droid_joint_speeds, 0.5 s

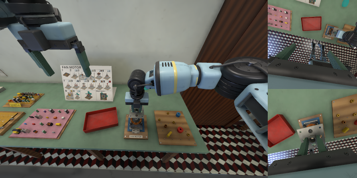R joints 114 12 -105 94 -83 76 -99, 442 -3 180, 0 -1 -100, 0 -100 1, 27. L joints 130 44 -74 108 118 -115 72, 377 212 463, 0 0 -100, 0 -100 0, 110. Torso joints 479. Base. Head 2 42. Camera 145 3 607, 74 3 -67, 3 -100 0

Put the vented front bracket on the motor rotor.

[-0.05, -0.01, -0.03, -0.01, -0.05, -0.04, 0.01, 0.81, 0.00, 0.00, 0.00, 0.00, 0.00, 0.00, 0.00, 0.00, 0.000, 0.000, 0.000, 0.000, 0.00, 0.00]
